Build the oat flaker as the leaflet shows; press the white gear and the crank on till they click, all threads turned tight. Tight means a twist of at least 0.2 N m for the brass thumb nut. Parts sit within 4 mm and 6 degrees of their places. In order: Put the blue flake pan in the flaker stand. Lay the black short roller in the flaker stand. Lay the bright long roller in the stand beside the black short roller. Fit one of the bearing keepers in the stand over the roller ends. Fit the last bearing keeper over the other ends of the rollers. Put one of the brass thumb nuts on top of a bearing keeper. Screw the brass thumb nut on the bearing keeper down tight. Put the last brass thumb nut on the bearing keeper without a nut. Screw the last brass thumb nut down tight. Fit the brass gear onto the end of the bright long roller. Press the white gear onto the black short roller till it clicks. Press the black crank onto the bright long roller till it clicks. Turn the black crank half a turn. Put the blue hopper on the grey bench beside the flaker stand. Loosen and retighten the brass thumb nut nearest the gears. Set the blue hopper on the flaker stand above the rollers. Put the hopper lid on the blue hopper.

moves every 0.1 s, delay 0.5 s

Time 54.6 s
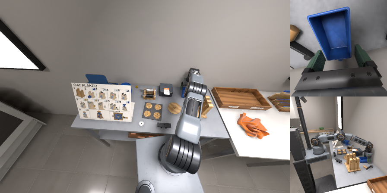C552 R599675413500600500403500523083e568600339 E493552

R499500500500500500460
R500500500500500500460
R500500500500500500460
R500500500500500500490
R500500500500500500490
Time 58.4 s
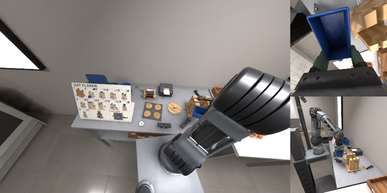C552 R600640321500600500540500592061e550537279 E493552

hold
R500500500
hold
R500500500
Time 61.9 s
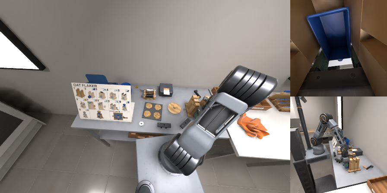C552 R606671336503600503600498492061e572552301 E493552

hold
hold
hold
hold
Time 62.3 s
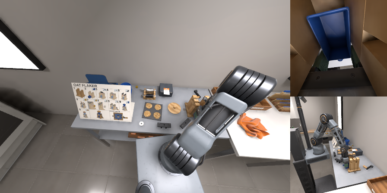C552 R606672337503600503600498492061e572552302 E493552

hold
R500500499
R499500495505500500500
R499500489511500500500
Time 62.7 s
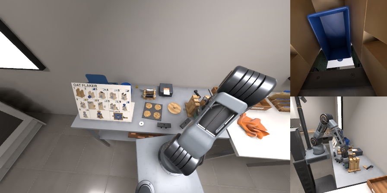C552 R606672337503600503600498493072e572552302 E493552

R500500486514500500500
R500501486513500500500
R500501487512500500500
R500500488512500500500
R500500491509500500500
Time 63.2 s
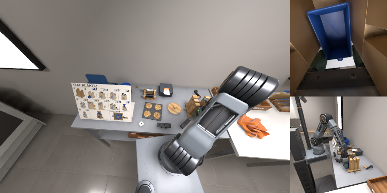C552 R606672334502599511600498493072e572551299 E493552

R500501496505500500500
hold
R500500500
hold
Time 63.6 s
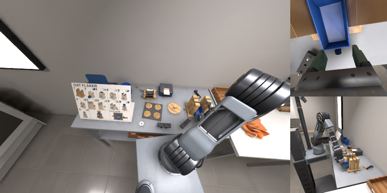C552 R606672329503595530600500492072e574549293 E493552

hold
R499500500500500499460
R499500500500500499460
R500500500500500500460
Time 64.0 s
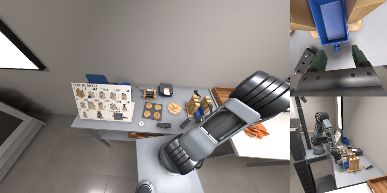C552 R606672328503594534600500492072e575549291 E493552

hold
R500500500500500500460
R500500500500500500468
hold
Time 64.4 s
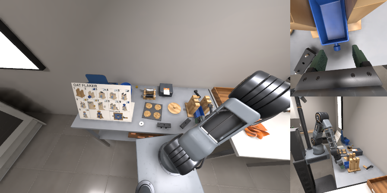C552 R606672328504594534600499492072e575549291 E493552

hold
hold
hold
R500500501
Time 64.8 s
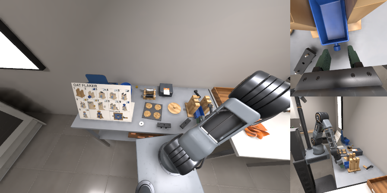C552 R606672328503594534600499492045e575549291 E493552

R500500506
R500500512
R500500516
R501500516
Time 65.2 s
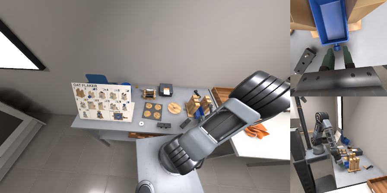C552 R606672328503594534600499492026e575549291 E493552

R501500516
R502500516
R501500516
R501499514
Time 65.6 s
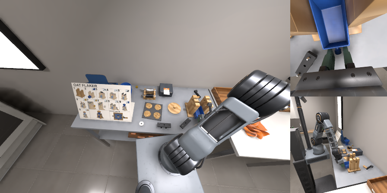C552 R606672332503594534600499492026e575550294 E493552

R501499509
hold
R500500500
hold
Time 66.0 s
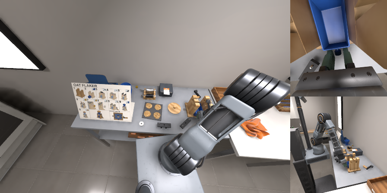C552 R606672339503594534600500492026e574551297 E493552

R500499498500500500530
R499494488
R496487478500499500500
R484478480499493499500
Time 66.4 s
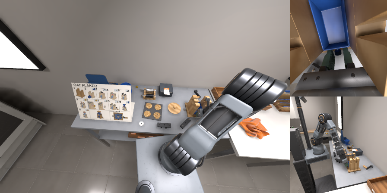C552 R607672341503594534600500492026e574552298 E493552

R471472488498487498500
R461469495497482497500
R458468498497480497500
R457467499497480497500
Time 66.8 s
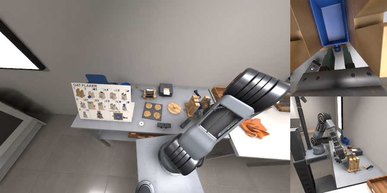C552 R606670336503594534600500493027e572549294 E493552

R456468500497480496500
R455471503497480496500
R454475508498480496500
R453482516498480495500
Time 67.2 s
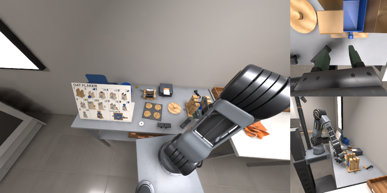C552 R591657333499595531599495516056e557540285 E493552

R452489522498480495500
R453495528499480495500
R455499530500480495500
R456500533500480494500
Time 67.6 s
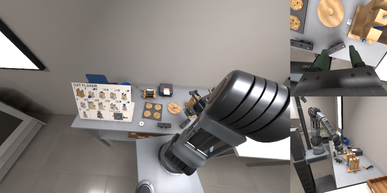C552 R572645334497596527589490544056e541535273 E493552

R456500536501480494500
R458500538502480494500
R460500539502480494500
R461500540502481494500
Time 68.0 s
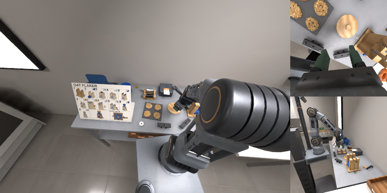C552 R553642344499597524572484568056e539535273 E493552

R460501540503481494500
R461501540504481494500
R461502540505481494500
R463509538505483495500
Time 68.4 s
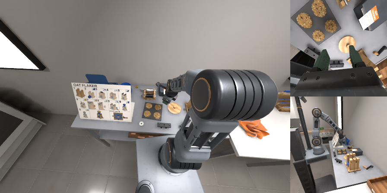C552 R536642359501597525547477585056e537537285 E493552

R466518534504486497500
R478531523503492498500
R490540511
R496534503501498500500
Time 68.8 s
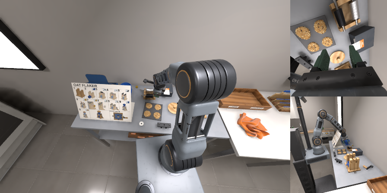C552 R522642374503596529524471593056e533540294 E493552

R498521500
R500509500
hold
hold
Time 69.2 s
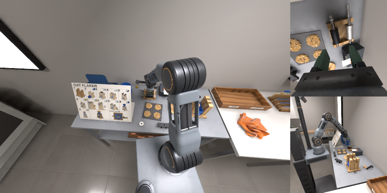C552 R510653386503594534507466594056e526549310 E493552

R500500500
hold
hold
R501516504499501501500
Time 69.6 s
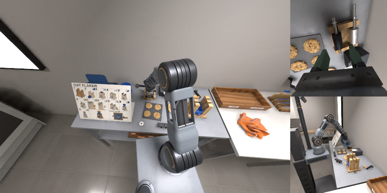C552 R510659386502594535505465594056e525551313 E493552

R501531508499502501500
R501534509
R501527508
R501521507
R500518507
R500511504
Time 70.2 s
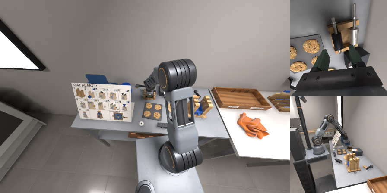C552 R510663388502594534507466594056e524555319 E493552

hold
hold
hold
R500500500500500500460
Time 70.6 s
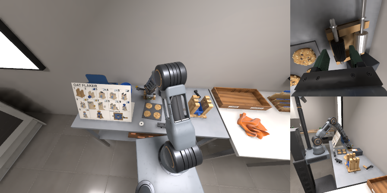C552 R510675391502594534507466594056e523562325 E493552

R500500500500500500460
R500500500500500500460
R500500500500500500460
R500500500500500500460
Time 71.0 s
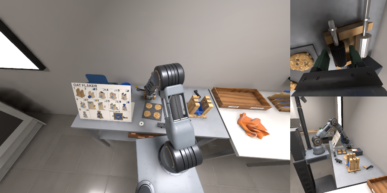C552 R510677392502594534507466594056e523563326 E493552

R500500500500500500463
hold
hold
hold
hold
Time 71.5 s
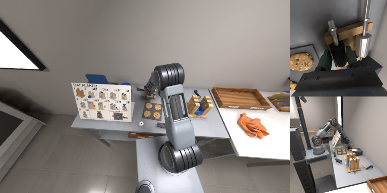C552 R510676392502594534507466594035e523563326 E493552

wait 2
R501486500
R503471500500498499500
R513461500499488495500
R525461499497476489500
R534463501496469486500
R537466501495466485500
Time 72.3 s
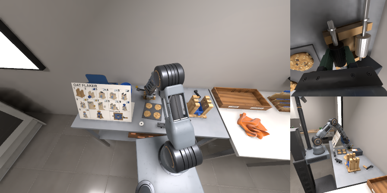C552 R511675391502594533507467594034e523562324 E493552

R539469501495465486500
R540471501494464487500
R542473500494464487500
R543477498494464488500
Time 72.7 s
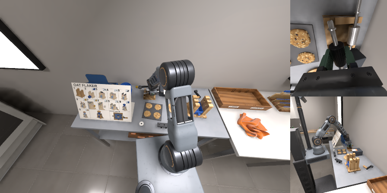C552 R520660391505595531475471592034e528553317 E493552

R544482495493463489500
R546486494493463490500
R547490492493463491500
R547492491493463492500
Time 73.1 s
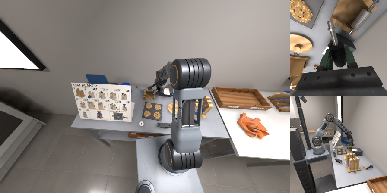C552 R537648391509596526427488568034e535549312 E493552

R546494489494462493500
R545494488494462493500
R544493486495462494500
R542491483495462494500
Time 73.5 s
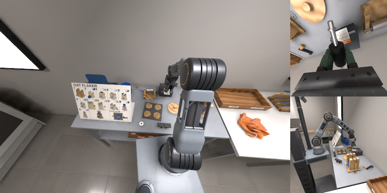C552 R556642388510597521402505520034e543547309 E493552

R541491480496462495500
R540492477497462495500
R540496474498461496500
R540500472498461496500
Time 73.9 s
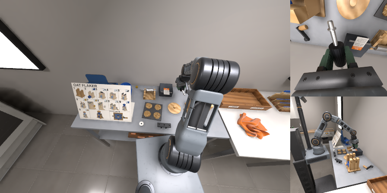C552 R575640383508598518408514464034e550547306 E493552

R538505471498463496500
R534508472499466496500
R523506480500475497500
R513503488500485498500
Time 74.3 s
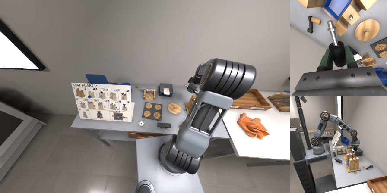C552 R593638374505598517442517420034e556546302 E493552

R505501495500493499500
hold
hold
R500498500
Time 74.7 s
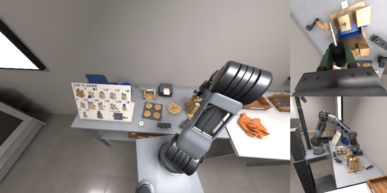C552 R607641363501598517486517403034e562546299 E493552

hold
hold
R500498499
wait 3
R499502500
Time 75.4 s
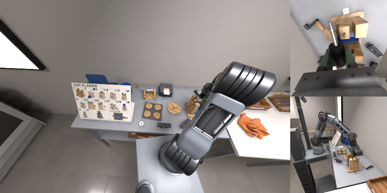C552 R608641361501598517492517402034e563546299 E493552

R497506500500499499500
R497511500
R499515500
R500517499
R500517499
R499517499
R499516499
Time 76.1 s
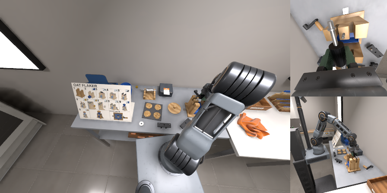C552 R608644361501598517493517402034e564547299 E493552

R500512499500500500500
R500508499
R500503499
hold
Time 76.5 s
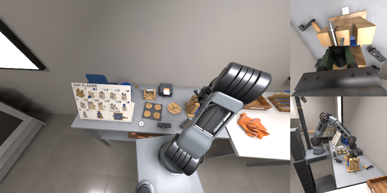C552 R608652361501598517493518402034e566550303 E493552

hold
R500501499500500501522
hold
hold
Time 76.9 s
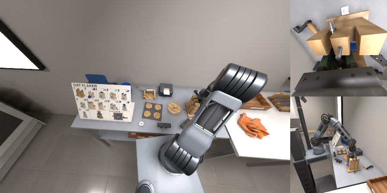C552 R608657361502598518493518402034e568551304 E493552

hold
hold
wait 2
R499500501
R499490501
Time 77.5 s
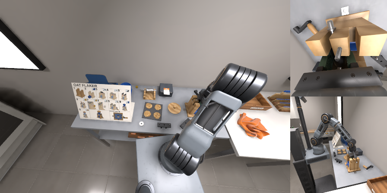C552 R608657361502598518493518402046e568551304 E493552

R500472501500500499500
R498460507
R493460518501500500500
R484468528501500500500
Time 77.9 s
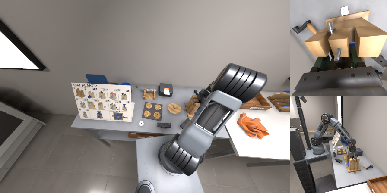C552 R608657361501598518493518402056e568551304 E493552

R471477532502500500500
R459483531503500500500
R453489529503500500500
R452493528
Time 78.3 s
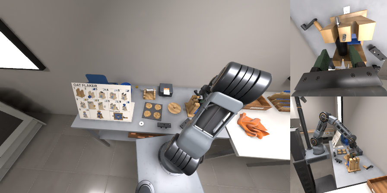C552 R606643365502598518493519402056e563547301 E493552

R451496527502500500500
R450498527503500500500
R450500525503500500500
R449501523503500500500
